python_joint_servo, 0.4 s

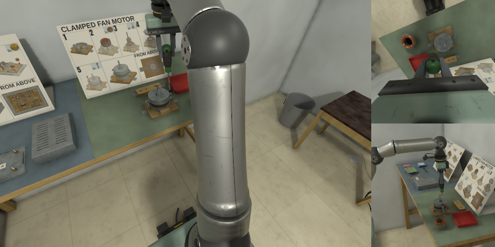R joints 20 24 10 66 -4 91 3, 571 -128 234, 1 0 -100, 24 97 0, 32. Torso joints 329. Base. Camera 2 112 540, 59 -33 -74, -48 -88 0
arm.servo_j([0.347, 0.413, 0.172, 1.145, -0.069, 1.584, 0.055])
arm.gripper.move(0.032)
torso.move(0.329)
base.move(0.000, 0.000, 0.000)

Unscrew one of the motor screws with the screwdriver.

arm.servo_j([0.442, 0.427, 0.321, 1.144, -0.127, 1.592, -0.835])
arm.gripper.move(0.024)
